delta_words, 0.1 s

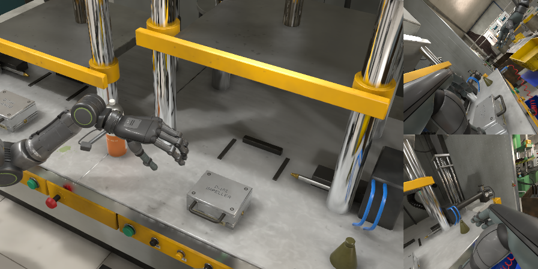R 141 813 565, 11 58 81, 99 -15 -2, 114, tips 18 -13 147, 25 124 148, 5 125 149, -15 125 145, -33 123 122. L -72 838 944, 58 82 -5, -76 56 34, 85, tips 18 -5 148, 25 -107 149, 5 -107 149, -15 -107 145, -32 -106 130. Camera 1008, 2 62 79, 100 -3 0

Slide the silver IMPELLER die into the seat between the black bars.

L right 21 down 21 near 31 tipaway 12 cw 9 tipleft 1 open 1t500500500m500500500r500500500l499497499
